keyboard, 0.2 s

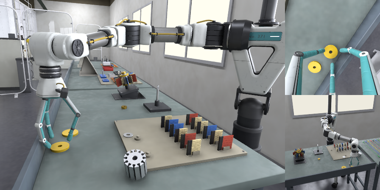R -268 306 568, 0 100 0, -96 0 -29, 61, tips 0 -37 200, 32 17 200, -32 18 200. Base. Camera 1179, 1 25 97, 100 -4 0

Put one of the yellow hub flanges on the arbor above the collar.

> d1 f1 z2
